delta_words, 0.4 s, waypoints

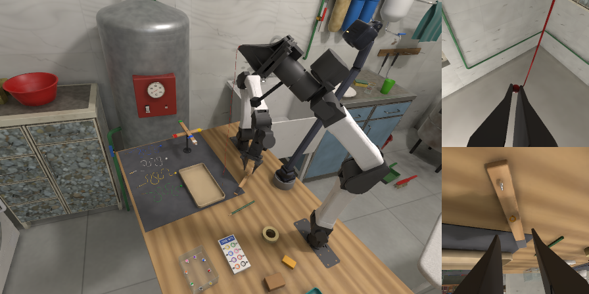R 202 809 814, -26 85 -45, 89 3 -46, 39. L 73 200 623, -75 -51 42, -44 -9 -89, 8. Camera 854, 5 64 77, 100 -8 0

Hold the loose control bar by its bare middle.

R left 7 down 23 near 9 tipaway 0 L right 0 tipleft 1 close 3
